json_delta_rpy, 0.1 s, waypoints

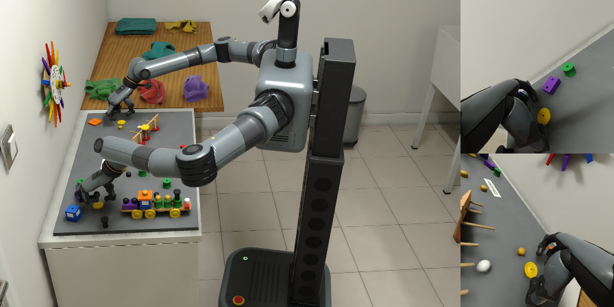R 698 -237 39, 1 0 -100, 76 65 0, 28, tips 17 16 108, 27 77 109, 6 44 75, -13 41 66. L 601 293 37, 0 0 -100, -94 -33 0, 28, tips 18 -16 108, 27 -77 109, 6 -44 75, -13 -40 67. Base. Camera 28 1480 1073, 10 -83 -55, -99 -14 3

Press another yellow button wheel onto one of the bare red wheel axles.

{"right": {"position": {"x": -0.4, "y": -0.1, "z": -0.3}, "rotation": {"roll": -0.1, "pitch": 0.0, "yaw": -0.1}, "grip": 0.30, "thumb": {"thumb_x": -0.5, "thumb_y": -0.8, "thumb_z": 0.0}, "index": {"index_x": 0.2, "index_y": 0.3, "index_z": 0.0}, "middle": {"middle_x": 0.0, "middle_y": 0.5, "middle_z": -0.6}, "ring": {"ring_x": -0.2, "ring_y": -0.1, "ring_z": -0.8}}, "left": {"position": {"x": 0.1, "y": 0.0, "z": -4.2}, "rotation": {"roll": 0.1, "pitch": 0.0, "yaw": -0.3}, "grip": 0.28, "thumb": {"thumb_x": 0.0, "thumb_y": -1.9, "thumb_z": 0.0}, "index": {"index_x": -0.1, "index_y": 2.5, "index_z": 0.0}, "middle": {"middle_x": 0.0, "middle_y": 0.5, "middle_z": -0.7}, "ring": {"ring_x": 0.0, "ring_y": 0.0, "ring_z": 0.3}}}
